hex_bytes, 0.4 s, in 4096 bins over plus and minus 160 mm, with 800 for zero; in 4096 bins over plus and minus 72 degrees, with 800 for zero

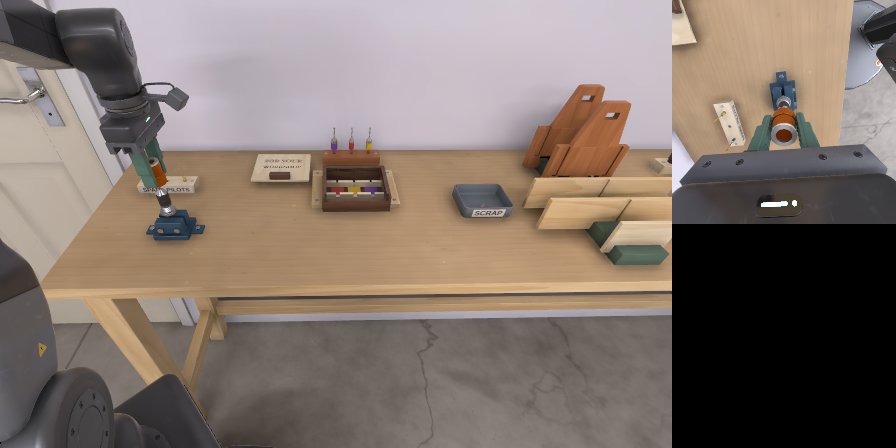R -326 362 538, 0 100 0, 0 0 -100, 33. Base. Camera 1362, 1 67 75, 100 -1 0

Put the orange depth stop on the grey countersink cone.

8038019C8800800800CB4800800800
